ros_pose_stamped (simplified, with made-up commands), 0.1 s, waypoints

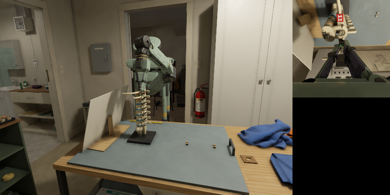R 784 133 1189, 29 0 -96, 4 100 1, 12. Base. Camera 1627 413 1355, -93 -28 -24, -27 96 -4
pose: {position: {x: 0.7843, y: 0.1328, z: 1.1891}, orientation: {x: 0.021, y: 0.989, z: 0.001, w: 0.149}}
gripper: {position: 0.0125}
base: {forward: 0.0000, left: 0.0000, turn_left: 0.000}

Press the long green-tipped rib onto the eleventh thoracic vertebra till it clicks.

pose: {position: {x: 0.7843, y: 0.1326, z: 1.1827}, orientation: {x: 0.021, y: 0.989, z: 0.001, w: 0.148}}
gripper: {position: 0.0000}
base: {forward: -0.0004, left: 0.0004, turn_left: 0.000}
